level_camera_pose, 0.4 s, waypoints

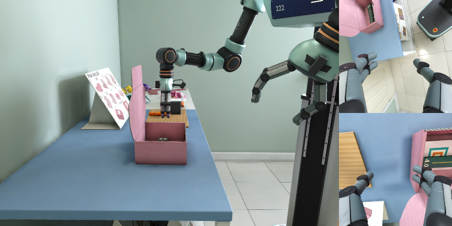R -14 262 1071, -1 100 0, -5 0 -100, 86, tips 0 -58 146, 12 45 146, -12 46 147. L 231 118 528, -36 85 40, 84 47 -25, 79, tips 0 48 145, 12 -48 146, -12 -48 146. Base. Camera 373, 0 24 97, 100 0 0
R496565518499600500495500400086t500500500i500500500m500500500 L558529382464585540584547475079t500500500i500500500m500500500 B500500500

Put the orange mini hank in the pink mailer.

R493566543500600500496500400062t500516500i500491500m500490500 L558529382464585539584547474079
